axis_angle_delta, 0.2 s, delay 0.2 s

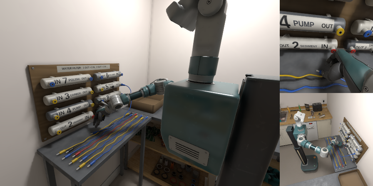R 650 -16 63, 7 47 -88, 97 -24 -4, 8, tips 15 30 124, 15 63 126, 7 44 74, -10 40 66, -21 39 60. Base. Camera -34 412 505, 58 -77 -27, -79 -61 5

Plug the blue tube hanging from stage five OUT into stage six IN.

position: 0.4 3.9 -3.4; rotation: -0.30 -0.95 0.05 1.6; gripper: 0.0; thumb: 0.0 0.6 0.0; index: 0.1 -0.8 0.0; middle: 0.0 0.0 0.0; ring: 0.0 0.0 0.0; little: 0.0 0.0 0.0
base: 0.0 0.0 0.0
